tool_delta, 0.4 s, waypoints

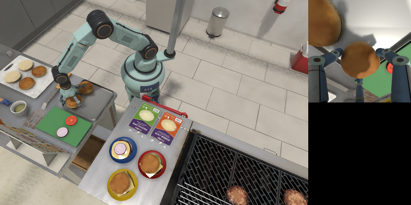R -454 1082 695, 0 100 1, -18 1 -98, 90, tips 0 -53 147, 45 26 147, -46 27 147. Base. Camera 1121, 5 84 54, 100 -5 0

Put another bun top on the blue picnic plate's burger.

R539525431500500500495t500502500i498499500m503498500 B500500500
